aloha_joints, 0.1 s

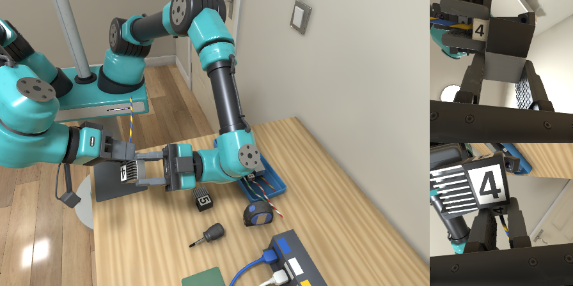R joints -26 53 69 44 58 -151, 649 183 217, -15 82 -55, -49 -54 -68, 17. L joints 14 51 71 81 95 -90, 702 214 218, 9 -96 25, 83 -7 -55, 39. Camera 1074 248 652, -68 21 -70, 25 97 5
[0.248, 0.886, 1.233, 1.408, 1.655, -1.563, 0.42, -0.458, 0.931, 1.202, 0.772, 1.015, -2.639, 0.18]

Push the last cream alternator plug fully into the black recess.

[0.247, 0.886, 1.236, 1.411, 1.697, -1.526, 0.31, -0.452, 0.944, 1.185, 0.761, 1.001, -2.638, 0.00]
